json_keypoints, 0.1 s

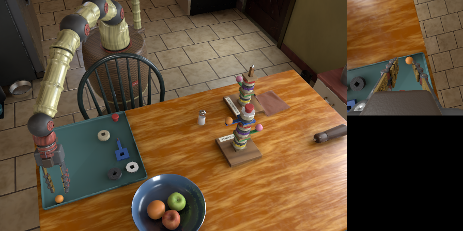R 649 -644 87, 28 -15 -95, -50 -87 -1, 42. Base. Camera 1381 -679 1130, -53 43 -73, 63 78 1
{"arm": {"points": [615.3, -625.3, 200.7, 664.5, -616.8, 87.2, 633.7, -670.5, 86.7]}, "base": [0.0, 0.0, 0.000]}

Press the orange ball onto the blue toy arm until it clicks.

{"arm": {"points": [614.4, -645.8, 189.1, 664.4, -638.9, 75.9, 633.6, -692.5, 75.9]}}
